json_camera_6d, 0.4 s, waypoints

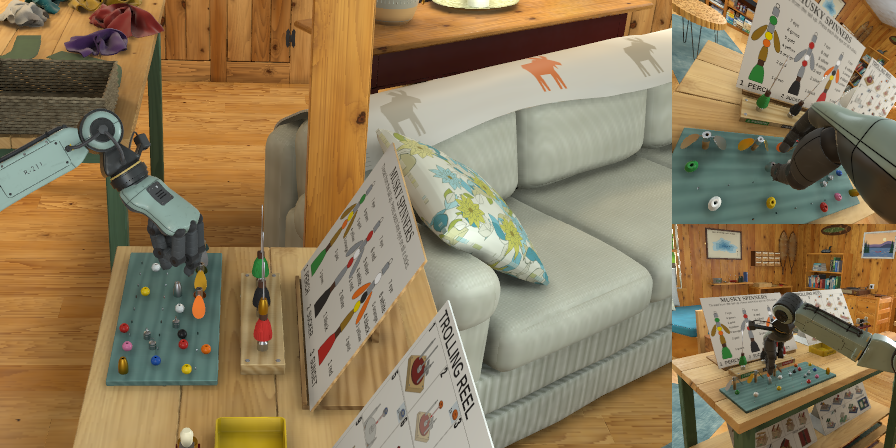R -272 67 1843, -2 86 50, 90 23 -37, 11, tips 19 35 149, 21 78 151, 7 52 89, -13 48 79. Camera 1865, 5 -89 -45
{"arm": {"position": [-0.272, 0.067, 1.843], "rotation": [0.436, -0.447, 0.781, 0.900, 0.235, -0.367], "gripper": 0.011, "thumb": [0.019, 0.035, 0.149], "index": [0.021, 0.078, 0.151], "middle": [0.007, 0.052, 0.089], "ring": [-0.013, 0.048, 0.079]}}

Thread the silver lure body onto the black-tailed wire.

{"arm": {"position": [-0.273, 0.103, 1.861], "rotation": [0.435, -0.447, 0.781, 0.900, 0.235, -0.367], "gripper": 0.011, "thumb": [0.019, 0.034, 0.149], "index": [0.020, 0.079, 0.151], "middle": [0.007, 0.052, 0.089], "ring": [-0.013, 0.048, 0.079]}}
